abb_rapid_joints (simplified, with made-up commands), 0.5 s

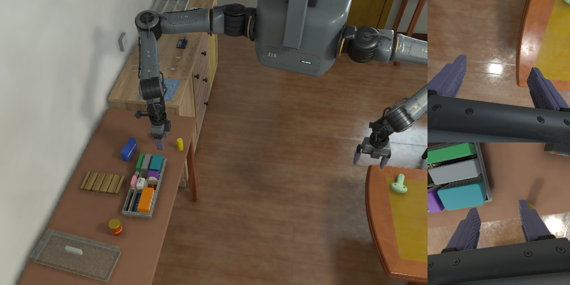R joints 91 70 -111 103 -70 -5 17, 419 -429 788, 0 0 -100, -97 -26 0, 60. L joints 64 97 -106 137 -56 -26 129, 187 399 745, 0 0 -100, -14 99 0, 94. Torso joints 579. Base. Camera 1331 202 1974, -62 -26 -74, -37 93 -2
T_ROB_R: MoveAbsJ [91.2,70.1,-111.5,103.3,-70.0,-4.5,17.4], v10, fine, tool0;
T_ROB_R: g_MoveTo 59.7;
T_ROB_L: MoveAbsJ [63.7,97.1,-105.8,136.6,-56.1,-26.5,129.0], v10, fine, tool0;
T_ROB_L: g_MoveTo 94.0;
Set_torso [578.7];
Set_base [0.0,0.0,0.0];

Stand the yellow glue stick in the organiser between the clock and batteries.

T_ROB_R: MoveAbsJ [87.4,75.7,-113.3,118.8,-67.3,-12.8,25.6], v200, fine, tool0;
T_ROB_R: g_MoveTo 49.5;
T_ROB_L: MoveAbsJ [63.7,97.1,-105.8,136.7,-56.1,-26.5,129.1], v10, fine, tool0;
Set_base [0.1,-0.1,0.0];
